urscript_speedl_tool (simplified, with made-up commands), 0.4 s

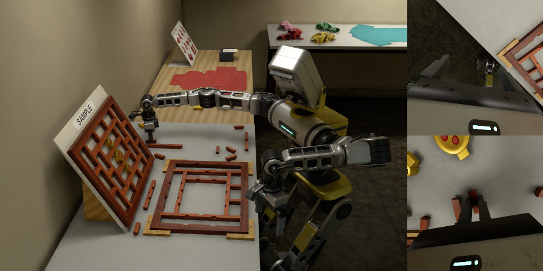R -283 1011 1821, 0 100 0, -11 0 99, 15. L 184 849 1012, 0 100 0, -42 0 91, 110. Base. Camera 1028, -1 48 88, 100 2 0

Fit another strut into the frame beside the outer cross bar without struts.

right: speedl(in_tool([-0.001, -0.003, -0.058, 0.00, 0.00, 0.00]), a=5)
right: rq_move(255)
left: speedl(in_tool([0.000, 0.000, 0.000, 0.00, 0.00, 0.00]), a=5)
left: rq_move(0)
set_base([0.000, 0.000, 0.000])
